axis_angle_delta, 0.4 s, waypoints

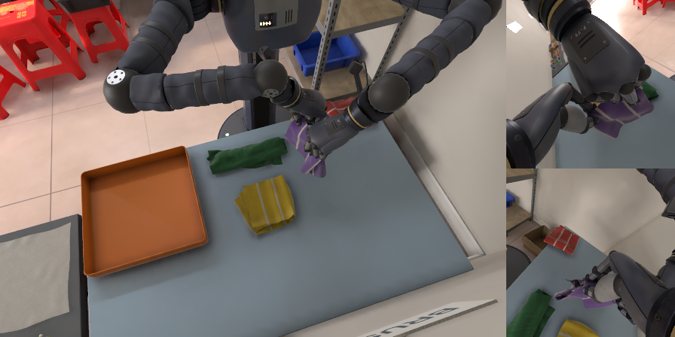R 415 3 208, 0 0 -100, -1 100 0, 0, tips 14 33 125, 23 47 124, 4 47 126, -10 43 56, -22 42 51. L 510 5 209, -1 0 -100, -1 100 0, 0, tips 15 -34 125, 25 -48 125, 8 -49 126, -10 -43 56, -22 -42 51. Base. Camera 842 -215 847, -45 7 -89, 22 97 -3

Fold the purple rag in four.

right position: 0.0 -0.1 0.0; thumb: 0.3 1.9 -0.6; index: -0.1 -0.5 -0.2; middle: 0.1 -0.7 -0.4; ring: 0.0 0.0 0.0; little: 0.0 0.0 0.0
left position: 0.0 -0.1 0.0; rotation: 0.98 -0.03 -0.18 0.1; thumb: 0.1 -2.0 -0.7; index: -0.4 0.9 -0.4; middle: -0.3 0.9 -0.5; ring: -0.1 0.1 0.0; little: 0.0 0.0 0.0
base: 0.0 0.0 -7.2
